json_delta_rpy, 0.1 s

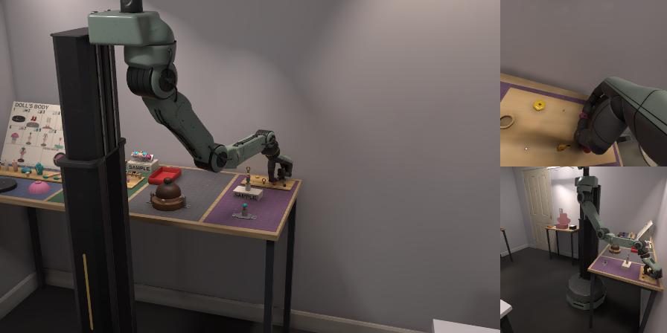R 409 651 805, 0 0 -100, 55 83 0, 3, tips 23 39 127, 24 71 130, 8 52 83, -13 49 74. Base. Camera 555 -1421 1637, -12 93 -35, 99 14 2

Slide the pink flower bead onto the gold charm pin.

{"arm": {"grip": 0.00, "index": {"index_x": 0.5, "index_y": -1.4, "index_z": -0.5}, "middle": {"middle_x": 0.0, "middle_y": 0.0, "middle_z": -1.5}, "ring": {"ring_x": 0.0, "ring_y": 0.5, "ring_z": -0.9}}}
